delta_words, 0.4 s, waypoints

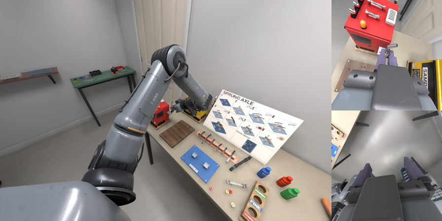R 291 49 -437, 0 100 0, 9 0 -100, 94. L 55 498 641, -49 64 59, 70 -12 71, 12. Base. Head 85 39. Camera 678, 0 63 77, 100 0 0

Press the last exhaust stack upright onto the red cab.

L left 13 down 2 away 6 tipnear 4 cw 5 tipleft 8 close 12 B500500500
